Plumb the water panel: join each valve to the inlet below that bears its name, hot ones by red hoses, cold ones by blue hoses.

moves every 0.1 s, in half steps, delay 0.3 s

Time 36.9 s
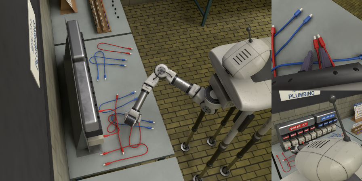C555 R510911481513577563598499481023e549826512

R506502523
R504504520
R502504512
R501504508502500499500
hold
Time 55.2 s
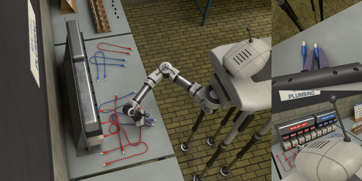C555 R537910461565576499499500400013e558838525

R493432504498506501500
R487412511500518500500e519448513
R480416517499532498500e528450520
R473430521499544498500
R467446528499556498500
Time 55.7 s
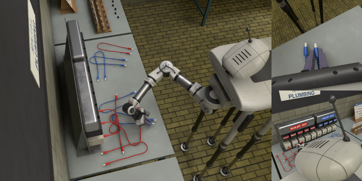C555 R536899462564577496493500400013e560832527

R457458535499562498500
R449470542497566499500
R438478550497568499500e542496530
R432484556497570499500e540494527
R425488560497570499500e535496522
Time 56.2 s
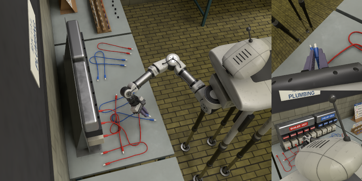C555 R528886469557576469452500412013e571826536

R420492564497568499500
R417496567498568501500
R414500571498568501500
R410500572498568501500
R410504572498568501500e511504507
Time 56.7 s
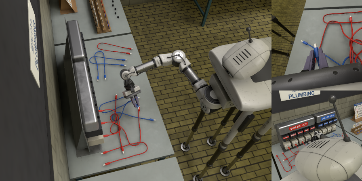C555 R509882484530574440410500456013e579826541

R410506572499570503500e511500507
R409508570499570503500e510500505
R411512567499568503500
R416514564499568503500
R418512559499568503500
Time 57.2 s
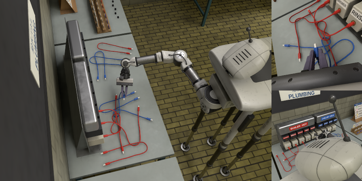C555 R485883502489573432401500516013e582828543

R423508553499570503500
R425506546501570504500
R432508537501566504500e487452481
R442512528501562504500
R449520519501554502500
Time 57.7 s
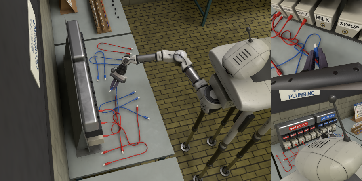C555 R464886517451571449429501570013e581826542

R453528511501544502500
R460530507501530502500
R469528502501516502500
R480520498
R491512497
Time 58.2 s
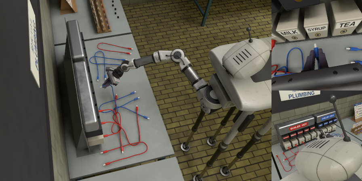C555 R450891524432570478470500595013e573816534

hold
hold
hold
hold
R486498496
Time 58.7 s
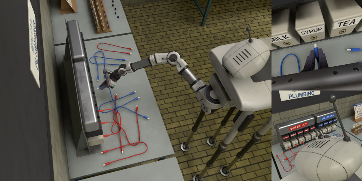C555 R446895523431570481474500596013e570818533

R473498490502502499500
R471500489
R479500492500502500500
R487500498
R489502497
R486502496
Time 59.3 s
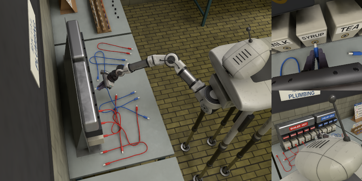C555 R441894522431570482475500597013e566819530

R484500495
R486500496
hold
hold
hold
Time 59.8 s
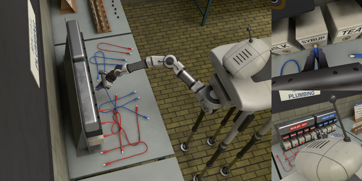C555 R439894521432571482475500597013e564821528

hold
R486500496
R482500496
R479500494
R477500495
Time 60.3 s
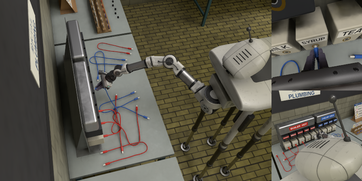C555 R438894521432571482475500597013e563821528

R473500494
R468500494
R465500490
R461500490
R456502489
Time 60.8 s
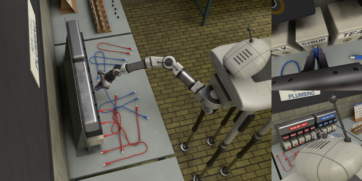C555 R438894521434572481474501597013e562823527

R459502490
R456500489
R452500488
R496508499500500500500
R494508500500500500500
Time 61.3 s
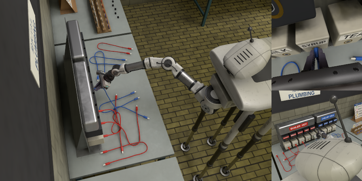C555 R437894520434573481474501597013e560824526

hold
hold
hold
hold
R497508499
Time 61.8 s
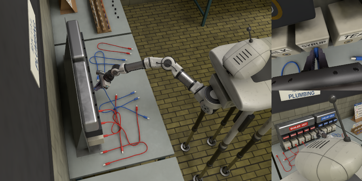C555 R437894520435573481474502596012e560823526

R500508500
R503508501
hold
hold
hold
hold
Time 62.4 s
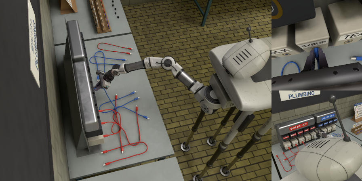C555 R437894520434573481474502597012e561823526

R500500500500500500500
hold
hold
hold
R500500500500500500518
hold
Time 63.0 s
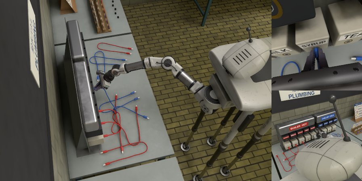C555 R437894520434573481474502597012e561823526

hold
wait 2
R515488499502500499500
R534472495504498499500
R548460478504486499500e545462527
R555458455502472499500e547480535
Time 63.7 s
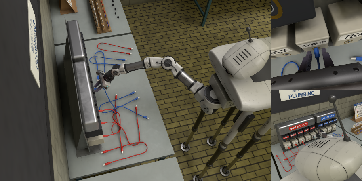C555 R437894520434573481474502597030e562822527

R554466434499464498500
R553472417499462498500
R552478403499460498500
R552484395501462497500
R550490389501464497500
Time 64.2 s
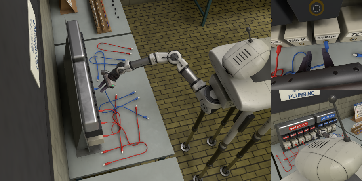C555 R451884508441574468453500588030e572815533

R547494388499466498500
R547496388499468498500
R545498388499468498500
R543500389500468500500e485492486
R543504389500470500500e479494482
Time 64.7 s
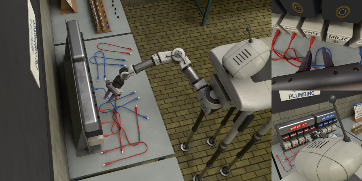C555 R464882480454575452428500569030e574812534

R543506387501470497500
R541508389501468497500
R541510389502466499500
R541512389500466500500
R538514393500464500500
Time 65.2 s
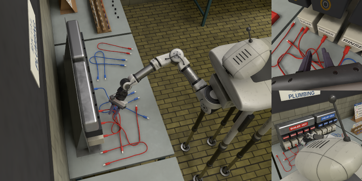C555 R474882454468576443413500549030e569811529

R537518401501462497500
R531526416502460499500
R526536431502460499500e454544463
R517548450502466499500e459546465
R513556468500474500500e468548475
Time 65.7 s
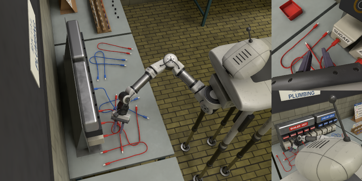C555 R485886427488577437402500519030e557818520

R508552485500482500500
R504542494500490500500
R499524498
R500510500
hold
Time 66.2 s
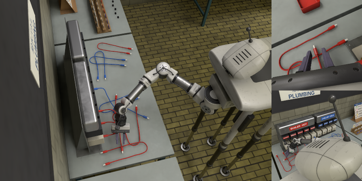C555 R489899418504577436400500494030e550829515

R500500500
hold
hold
R506516492500502500496
R511532482500506500500
R512542479
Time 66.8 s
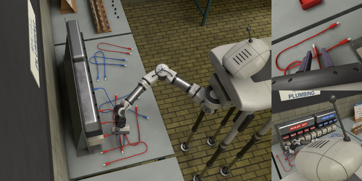C555 R488900417504577436400500494030e550830514

R510540486500504500500
R506534494
R501526497500502500500
R500514500
hold
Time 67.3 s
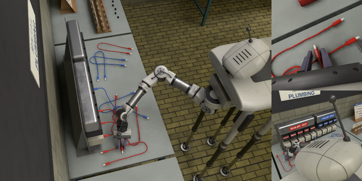C555 R491910414502577436400500497026e549833513

hold
R500506500500500500474
hold
hold
hold
hold
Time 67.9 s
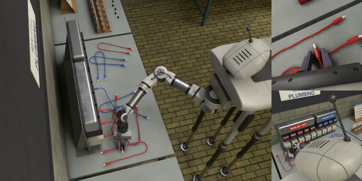C555 R491910414502577436400500497014e549834513

hold
Re501512504
Re503534509
Re504556513
hold
hold
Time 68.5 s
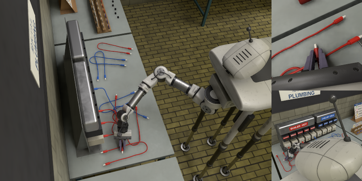C555 R491910414502577436400500498012e549837514

hold
hold
R500500500
R503478503499504498500
R513448508499508498500
R530422522498518501500
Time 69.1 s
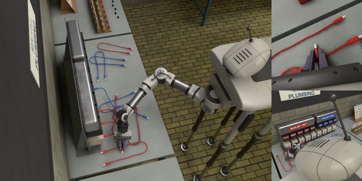C555 R491910414502577436400500497012e550841516

R550416532498526501500
R564422542497530499500
R570428546497528499500e583514584
R576432551498526501500e587654598
R573434556498526501500
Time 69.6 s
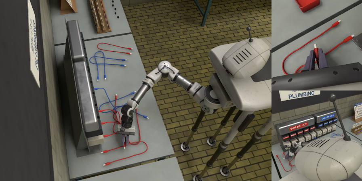C555 R500893420490576436401500515012e560824526

R572436558498526501500
R578438557500526500500
R577440561497528499500
R568440566497530499500
R554438567497534499500
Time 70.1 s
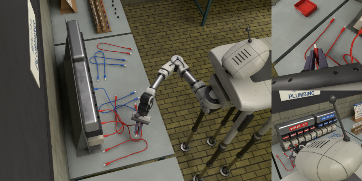C555 R518878433477575439406500535012e584836546

R531440568498538501500
R490448571500538500500
R450458571500538500500
R416474565498536501500
R399488558499532503500
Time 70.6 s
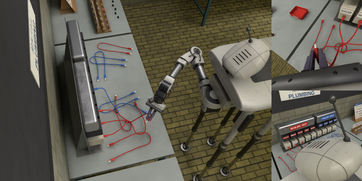C555 R530862452457574449423500564012e611826553

R393498552501528502500
R389504547501526502500
R385508542501524502500
R384510538501524502500
R385512536501524502500
